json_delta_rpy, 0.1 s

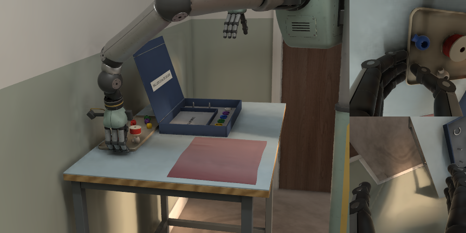R 514 -317 299, 0 0 -100, 0 100 0, 126, tips 0 -75 145, 23 74 147, 0 74 147, -23 74 147. L 503 499 20, 7 -21 -98, 33 -92 22, 5, tips 0 13 145, 23 -10 147, 0 -9 147, -23 -10 147. Base. Camera -499 1568 535, 57 -78 -28, -81 -58 -4

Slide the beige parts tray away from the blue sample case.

{"left": {"grip": 0.03, "index": {"index_x": 0.0, "index_y": 1.7, "index_z": 0.2}, "middle": {"middle_x": 0.0, "middle_y": -4.4, "middle_z": 0.3}, "ring": {"ring_x": 0.0, "ring_y": 1.9, "ring_z": 0.2}}}
